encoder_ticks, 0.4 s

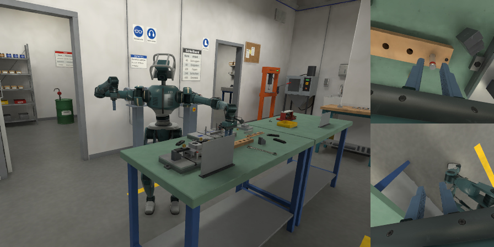R joints 121 84 -94 122 -72 110 118, 317 -362 223, 0 0 -100, -97 -24 0, 26. L joints 83 45 -75 43 -100 94 35, 579 469 77, -1 -1 -100, 62 -79 0, 30. Torso joints 399. Base. Camera 1966 80 502, -97 6 -23, 6 100 3
3422,2998,979,3440,1231,3304,3391,26,2997,2559,1189,2533,911,3113,2444,30,399,0,0,2048

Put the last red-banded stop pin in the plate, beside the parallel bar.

3422,2998,979,3440,1231,3304,3390,26,2965,2560,1186,2539,907,3077,2445,30,399,0,0,2048
